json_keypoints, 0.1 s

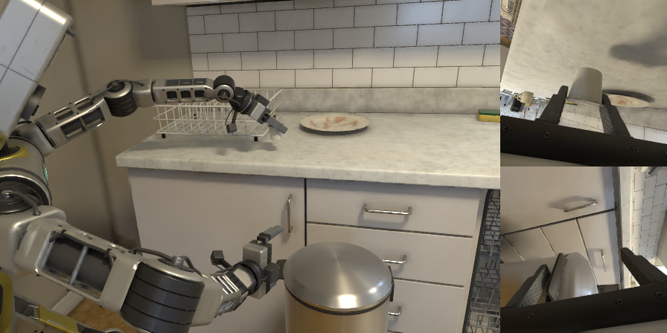R 549 -194 786, 85 50 -17, 14 9 99, 110. L 754 103 996, 76 -16 -63, 20 98 0, 48. Camera 129 -885 1322, 43 83 -36, 87 -48 -5
{"right": {"points": [447.3, -254.6, 806.5, 539.8, -200.2, 722.1, 558.6, -188.7, 850.2]}, "left": {"points": [663.0, 122.1, 1072.0, 761.1, 136.0, 996.2, 747.1, 69.4, 996.5]}}

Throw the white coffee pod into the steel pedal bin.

{"right": {"points": [447.5, -254.3, 806.3, 539.8, -200.0, 721.8, 558.8, -188.4, 849.9]}, "left": {"points": [659.2, 122.8, 1081.2, 756.6, 133.9, 1005.2, 743.7, 72.6, 1005.5]}}
